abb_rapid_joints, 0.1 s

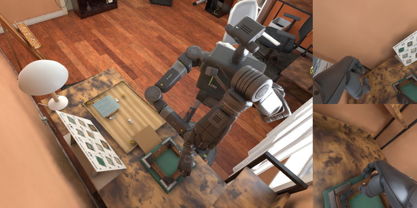R joints 67 15 -89 93 34 -65 63, 479 61 87, 1 1 -100, 91 42 1, 30, tips 15 24 125, 23 69 125, 6 69 126, -10 41 66, -22 39 60. L joints 121 -1 -56 33 65 -98 18, 581 35 621, 0 0 -100, -97 25 0, 6, tips 17 -32 106, 18 -62 108, 6 -43 74, -10 -41 66, -22 -39 59. Torso joints 321. Base. Camera 893 35 1145, -53 -27 -81, -56 82 8
T_ROB_R: MoveAbsJ [67.4,15.2,-89.3,93.3,33.6,-65.5,62.7], vmax, fine, tool0;
T_ROB_R: g_MoveTo 29.7;
T_ROB_R: Set_thumb [14.8,24.2,124.6];
T_ROB_R: Set_index [23.4,68.8,125.0];
T_ROB_R: Set_middle [6.1,69.1,125.5];
T_ROB_R: Set_ring [-9.8,40.5,66.1];
T_ROB_R: Set_little [-21.6,39.2,59.8];
T_ROB_L: MoveAbsJ [121.1,-0.7,-55.8,33.4,64.8,-98.2,18.1], vmax, fine, tool0;
T_ROB_L: g_MoveTo 5.7;
T_ROB_L: Set_thumb [17.2,-32.0,106.1];
T_ROB_L: Set_index [17.7,-62.1,108.4];
T_ROB_L: Set_middle [6.5,-43.4,74.3];
T_ROB_L: Set_ring [-9.7,-40.5,66.3];
T_ROB_L: Set_little [-21.7,-38.6,59.3];
Set_torso [321.1];
Set_base [0.0,0.0,0.0];

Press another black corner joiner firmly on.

T_ROB_R: MoveAbsJ [65.3,14.8,-90.5,99.3,29.9,-70.3,67.5], vmax, fine, tool0;
T_ROB_R: g_MoveTo 29.9;
T_ROB_R: Set_thumb [14.6,24.2,124.6];
T_ROB_R: Set_index [23.4,69.0,125.0];
T_ROB_R: Set_middle [6.8,69.1,124.8];
T_ROB_R: Set_ring [-9.9,40.8,65.7];
T_ROB_R: Set_little [-21.4,39.2,59.8];
T_ROB_L: MoveAbsJ [120.9,-0.6,-55.8,33.7,64.8,-98.2,18.3], vmax, fine, tool0;
T_ROB_L: g_MoveTo 5.6;
T_ROB_L: Set_thumb [16.8,-32.0,106.6];
T_ROB_L: Set_index [17.4,-61.8,108.3];
T_ROB_L: Set_middle [6.5,-43.4,74.5];
T_ROB_L: Set_ring [-9.7,-40.6,66.2];
T_ROB_L: Set_little [-21.5,-38.6,59.3];
